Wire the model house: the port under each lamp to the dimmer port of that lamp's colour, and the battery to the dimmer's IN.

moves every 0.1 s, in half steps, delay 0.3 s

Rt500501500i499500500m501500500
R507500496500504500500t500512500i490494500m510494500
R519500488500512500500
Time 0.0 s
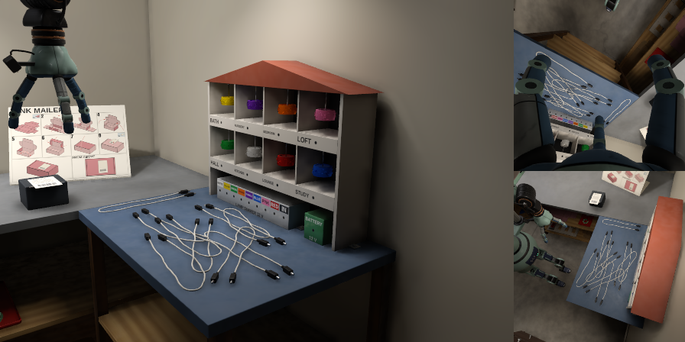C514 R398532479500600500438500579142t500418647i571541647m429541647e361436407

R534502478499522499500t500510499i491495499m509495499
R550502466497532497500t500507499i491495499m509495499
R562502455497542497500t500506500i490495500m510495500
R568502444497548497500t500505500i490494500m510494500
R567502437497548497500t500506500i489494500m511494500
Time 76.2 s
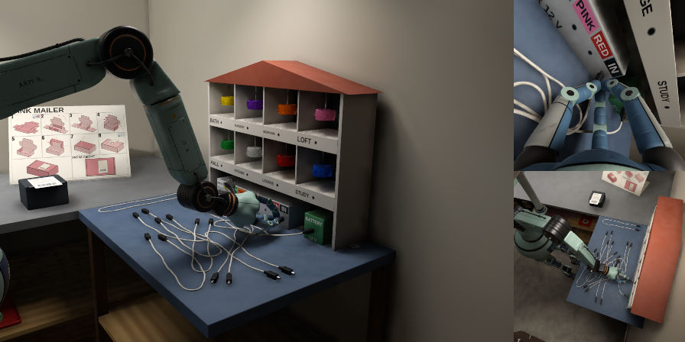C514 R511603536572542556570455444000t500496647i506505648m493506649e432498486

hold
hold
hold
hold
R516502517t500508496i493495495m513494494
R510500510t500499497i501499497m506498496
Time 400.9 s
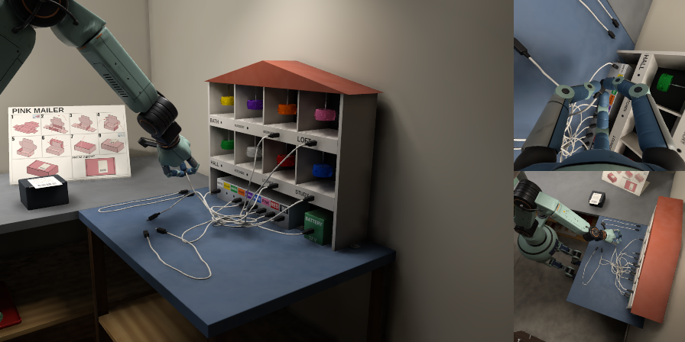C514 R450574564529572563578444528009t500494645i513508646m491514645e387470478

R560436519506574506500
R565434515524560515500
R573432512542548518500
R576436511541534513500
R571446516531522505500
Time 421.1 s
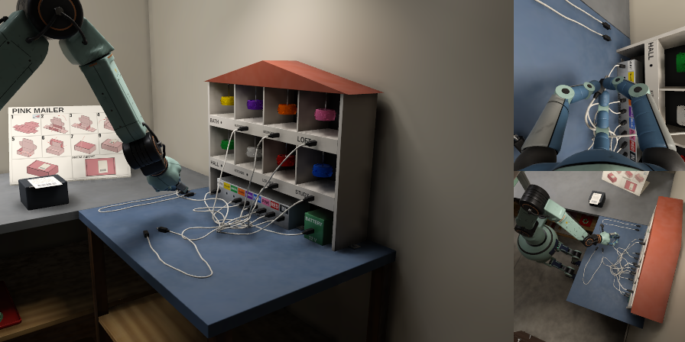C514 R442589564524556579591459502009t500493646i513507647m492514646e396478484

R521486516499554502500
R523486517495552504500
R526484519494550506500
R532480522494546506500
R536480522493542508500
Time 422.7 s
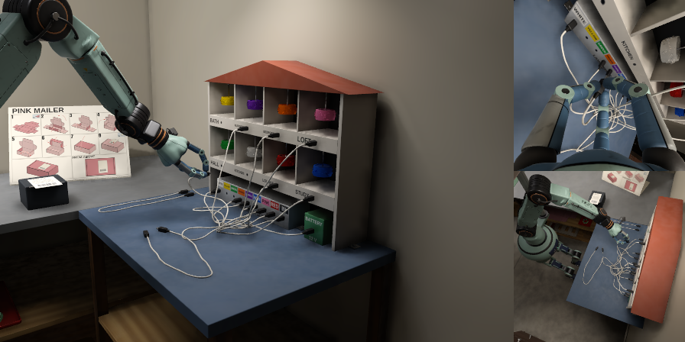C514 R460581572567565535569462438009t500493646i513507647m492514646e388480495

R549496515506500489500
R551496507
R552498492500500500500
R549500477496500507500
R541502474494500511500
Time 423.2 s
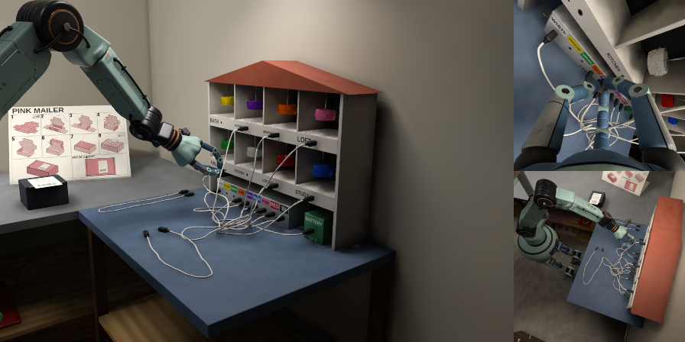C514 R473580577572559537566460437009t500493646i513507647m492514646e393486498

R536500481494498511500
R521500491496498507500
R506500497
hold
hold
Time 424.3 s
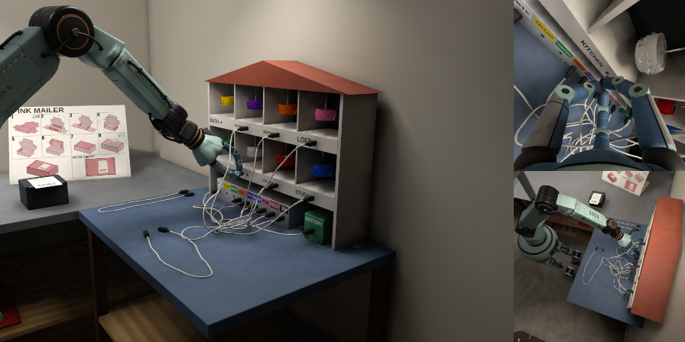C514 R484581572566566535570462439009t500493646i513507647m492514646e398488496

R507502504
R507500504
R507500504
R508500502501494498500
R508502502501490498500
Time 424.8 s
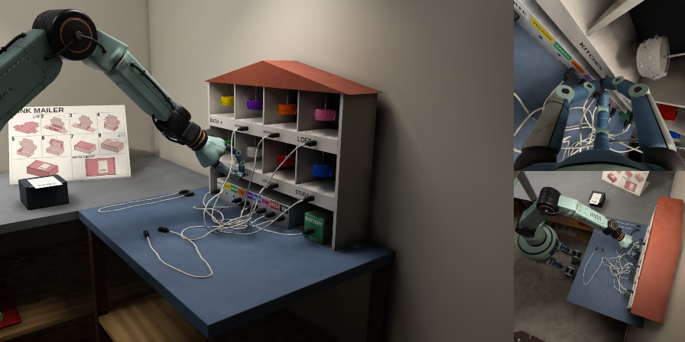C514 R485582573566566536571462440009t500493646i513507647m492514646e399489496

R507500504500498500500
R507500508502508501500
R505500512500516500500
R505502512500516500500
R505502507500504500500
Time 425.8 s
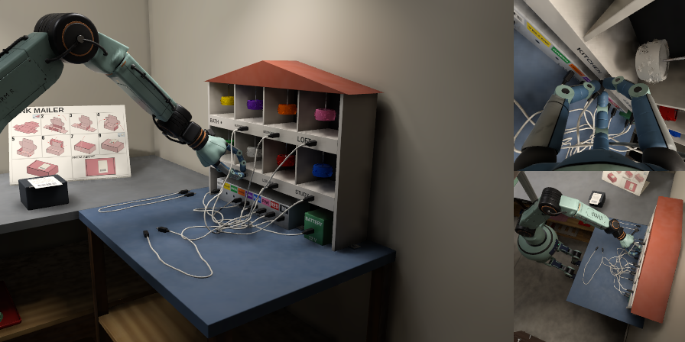C514 R486582574566566537571462440009t500493646i513507647m490512646e400490496

R508502511501510498500
R510502507500504500500
hold
hold
hold
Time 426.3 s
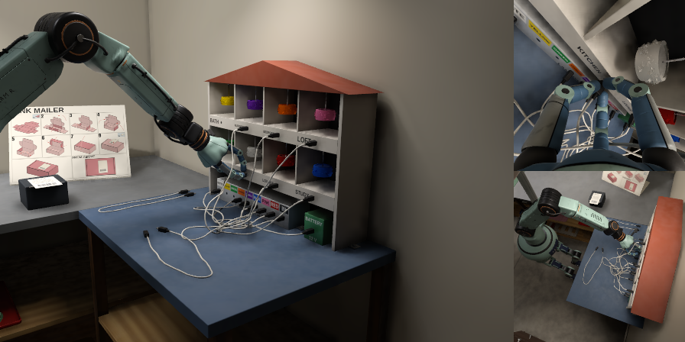C514 R486582574566566537571462440009t500493646i513507647m490512646e400490497

R512502502501486498500
R515500501501474498500
R515500501501472498500
R510502503500480500500
R505500503500496500500
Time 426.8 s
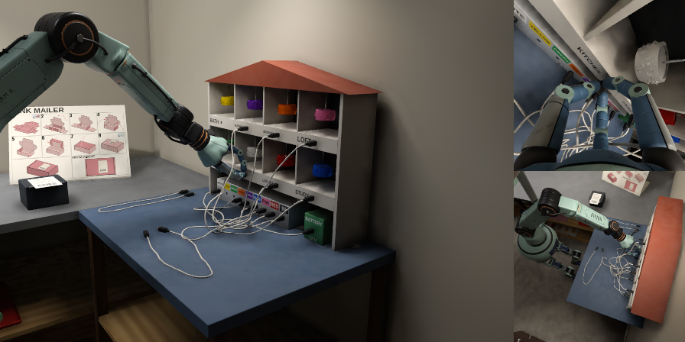C514 R487582574563565542575462446009t500493646i513507647m490512646e401489495

R504500509500510500500
R503502511500516500500i501501501
R504502509500516500500i503502501
R508502507500504500500i504502502
R510502503500488500500i506503502
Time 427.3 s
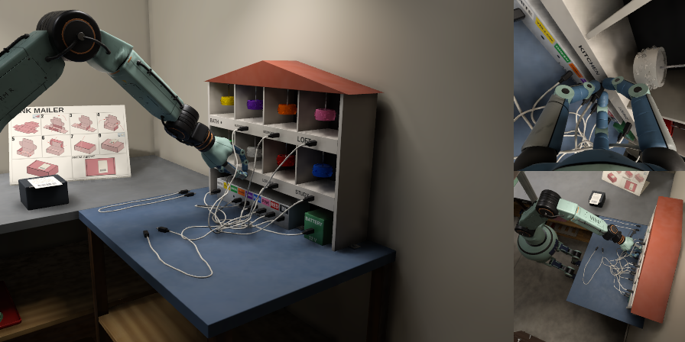C514 R488582575562565543576462448009t500493646i512507646m490512646e401490495

R511502501500482500500
R512504502500484500500
R511502506501496498500
R509502509501510498500
R507504513500516500500
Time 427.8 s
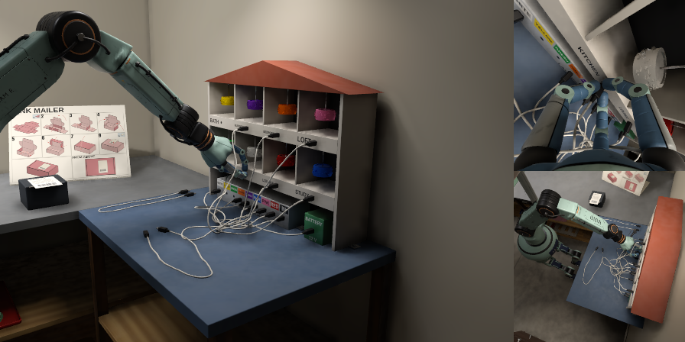C514 R488582575559566546579462452009t500493646i512507646m490512645e402490494

R509504514500516500500
R510504510500504500500
R512504507500490500500i503502502
Ri505502503
Ri507503505
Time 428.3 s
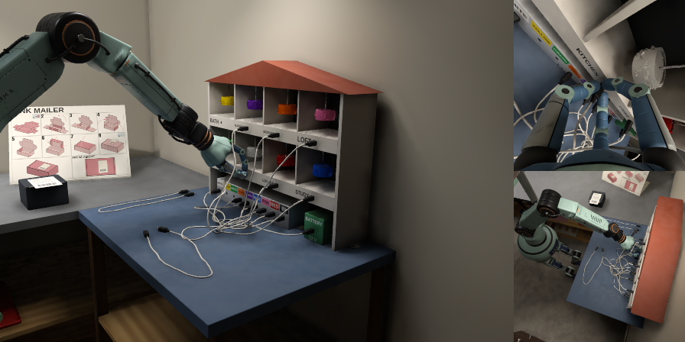C514 R488582575563566541575462445008t500493646i511507645m490512645e401490496

Ri510504506
Ri513505506
Ri516506506
hold
hold
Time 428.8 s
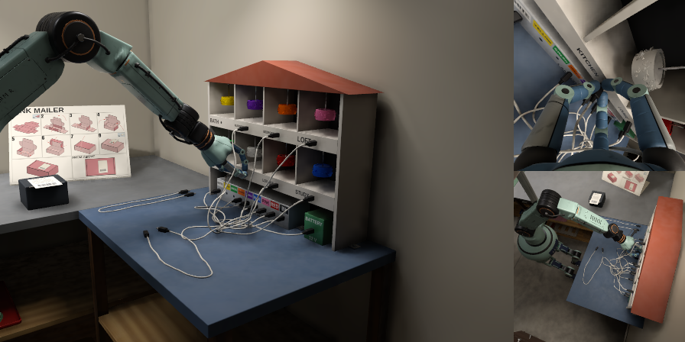C514 R488581575561566544577462449007t500493646i510506646m490512645e402490495

R509506505t500486500i508504500m494499501
R507504504t500484500i509505500m492499501
R505502503t500484501i510506501m491499502
R500500500t500494501i512507503m493499501
Rt500502501i513507505m498499501
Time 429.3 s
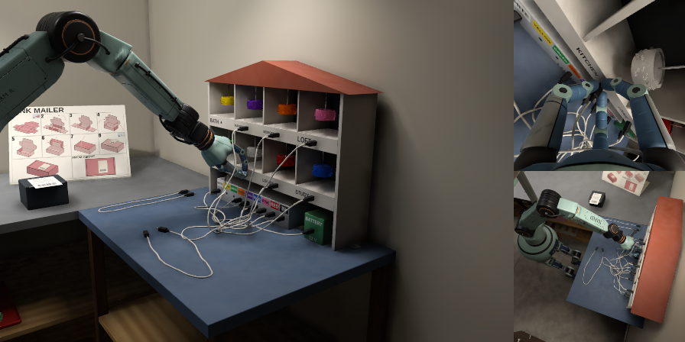C514 R488582575561566544577462449015t500483646i510506644m486510646e402490495

R500500500t500504500i512507505m501500500
Ri511506505m503500500
Ri511506505
Rt500501500i512506505
Ri512506505
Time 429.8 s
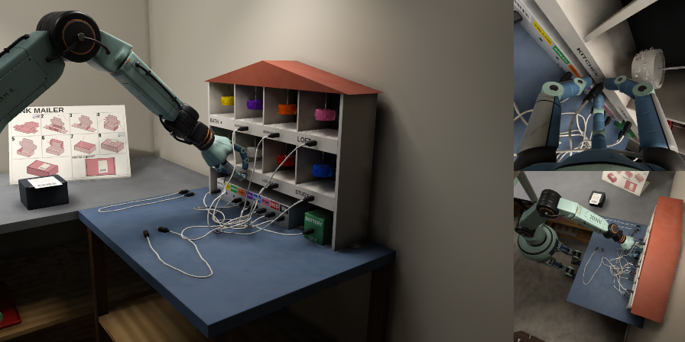C514 R488581575561566544577462449022t500480647i515509644m482509647e401489495

R504502500501500498500i512506505
R500502496498504492500i513506505
R495502493497508485500i513507506
R491500488500506479500
R489498487504502480500i505504503
R485500485510500481500i493497498
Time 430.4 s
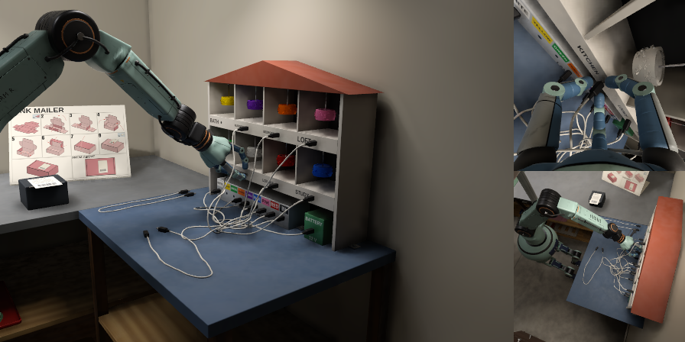C514 R487582574566563541573457447025t500481647i521510648m483509647e400489496

R484502484516496484500i491495497
R484502487520490488500i492496497
R490502490523486492500i496498498
R494502494515490497500
hold
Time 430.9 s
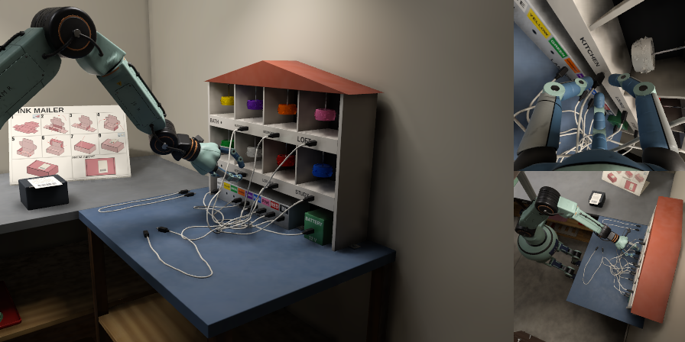C514 R484581570574546549567452444024t500481647i519511648m483509647e399487494

hold
hold
hold
R500500500501500498500t500505500i495497500m505497500
R502500501
R504502502501498498500t500505500i495497500m505497500
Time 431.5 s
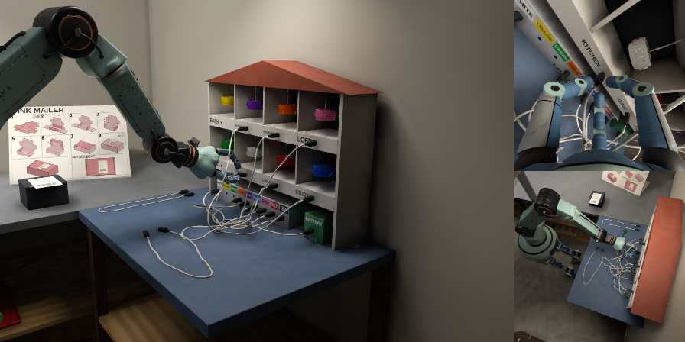C514 R483581570572542555569455444023t500481647i517510647m483509647e400487494

Rt500505500i495497500m506497500
R504500500t500505500i495497500m506497500
R504500502t500505500i495497500m506497500
R506500506t500501499i494497499m502499499
R511500508t500500499i494497499
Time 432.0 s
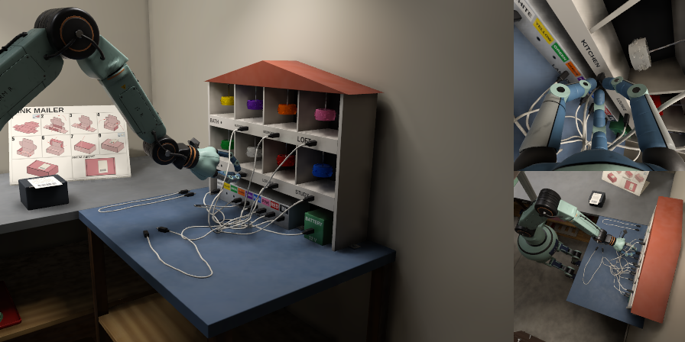C514 R483581570572540556569454444007t500488647i511506647m491505648e401488494

R515500510i495497499
R513500509i495497500
R515498510i499499499m502499499
R518500512t500506497i493496495m509495495
R522502514t500507497
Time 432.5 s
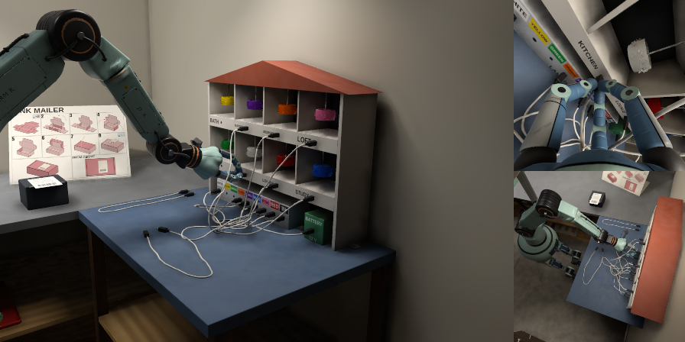C514 R485581571572541556569454444003t500487647i504502647m491505647e402489494

R524502515m509496496
hold
hold
hold
hold
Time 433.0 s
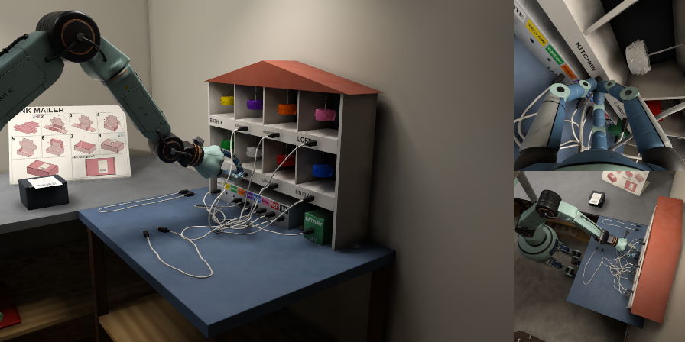C514 R486581572572541556570455444002t500487646i503502646m490505646e402490494

hold
R511500508t500506498i496498497m508497497
R506500506t500501499i503502499m502500498
R505500503t500495500i511507501m495504500
R502500501t500493500i513508501m493505500
R498500499t500493501m492505501
R495500497m495503501
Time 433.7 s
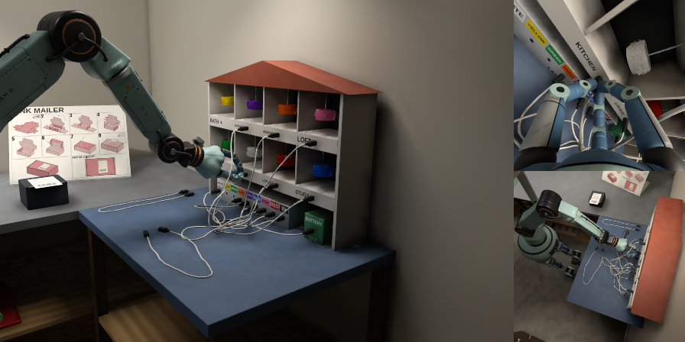C514 R486581572572541556569454444006t500486646i506503645m490505646e402490494

R491498495t500499500m498501500
R490500493t500501500
R494500494
hold
hold
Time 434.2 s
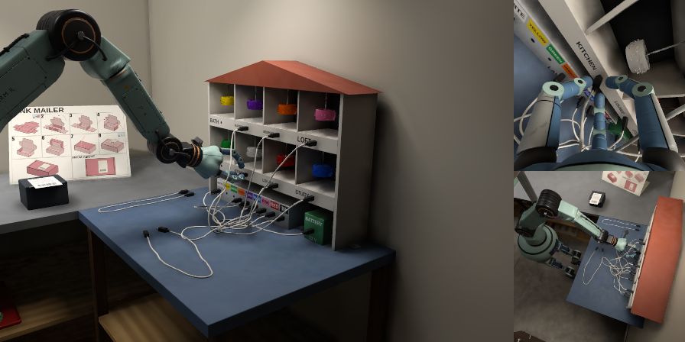C514 R485581571572540556569454444023t500480647i517510646m483510646e402489494

R498502499t500505500i496498500m504498500
R498504499
Rt500505500i496498500
R500502500t500505500i496497500m504498500
Rt500505500i496497500m504498500
R500502500t500505500i496497500
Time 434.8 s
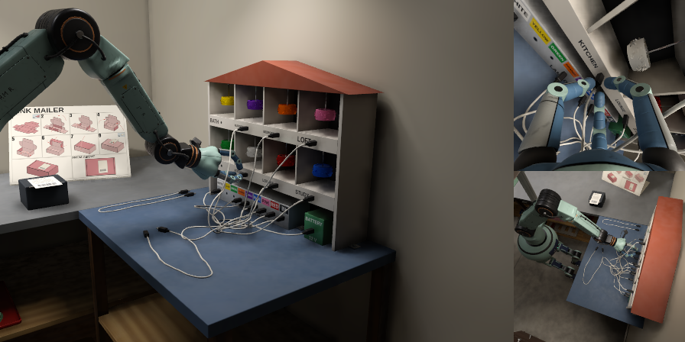C514 R484581570572540556569454444015t500485647i513508646m486508646e401489494

R505502503t500500499i496497500m504498500
R512500507t500499499i496498500m504498500
R515500510i495498500m504498500
R515500510i495498500m499500500
R514498512i495497500
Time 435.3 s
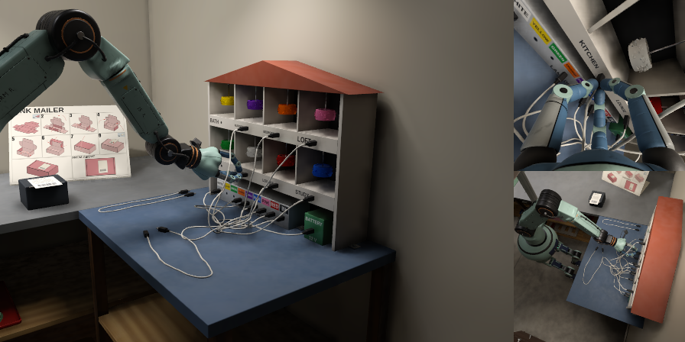C514 R485581571572540556569454444005t500488646i508504647m491506647e402489494

R518500517t500499500
R516500516t500505498i493496495m509495496
R509504509t500508497i493496495
R504500502i493496494m512492494
R506502501t500509496i492496494m512492493
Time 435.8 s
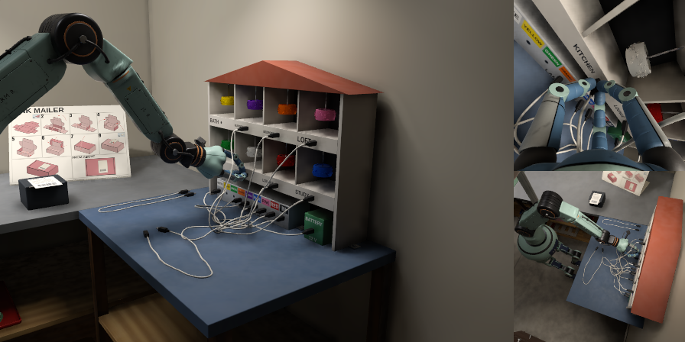C514 R488581574572540556569454444004t500485647i502501647m489507647e403491495

R505500503t500510495i491495493m514491492
Rt500511495m514491492
Ri490494493m515490491
Rt500512494i489494492m516489490
Ri488493491m517489489
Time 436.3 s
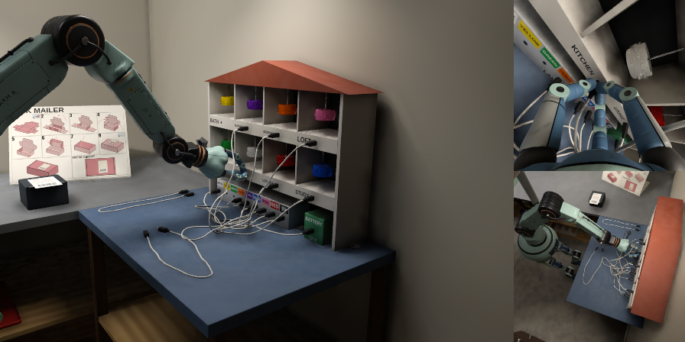C514 R489581574572541556569454444002t500486647i501501645m490507647e403491495

Rt500514493i487493490m518488488
hold
Rt500515492i485492489m520487487
Rt500516492i485491489m521486486
Rt500517491i484491487m522486485
Ri483490487m522485484
Rt500518490i482490485m523485483
Rt500519490i481489485m524484482
R500500500t500520489i480489484m525484481
R498500499t500520488i479488482m526483480
R496502495t500521488m527483479
R492502493t500522487i478488480m528482478
Ri477487479m528481476
Rt500523486i476487478m529481476
